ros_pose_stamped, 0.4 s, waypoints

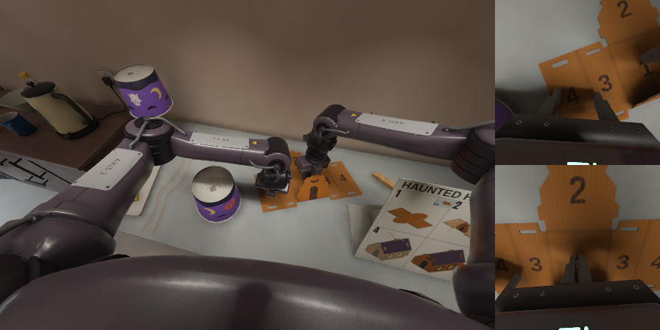R 508 -195 28, -5 -2 -100, 34 -94 0, 4. L 444 -54 29, 34 -6 -94, -16 -99 0, 60. Base. Camera 129 6 616, 58 6 -81, 10 -99 0
right_pose: {position: {x: 0.5081, y: -0.1950, z: 0.0284}, orientation: {x: 0.985, y: 0.173, z: -0.027, w: 0.005}}
right_gripper: {position: 0.0042}
left_pose: {position: {x: 0.4438, y: -0.0540, z: 0.0287}, orientation: {x: 0.981, y: -0.081, z: 0.174, w: 0.014}}
left_gripper: {position: 0.0601}
base: {forward: 0.0000, left: 0.0000, turn_left: 0.000}

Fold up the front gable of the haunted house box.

right_pose: {position: {x: 0.5080, y: -0.1952, z: 0.0384}, orientation: {x: 0.986, y: 0.168, z: -0.016, w: 0.005}}
right_gripper: {position: 0.0442}
left_pose: {position: {x: 0.4479, y: -0.0533, z: 0.0249}, orientation: {x: 0.981, y: -0.085, z: 0.173, w: 0.015}}
base: {forward: 0.0000, left: 0.0001, turn_left: 0.000}
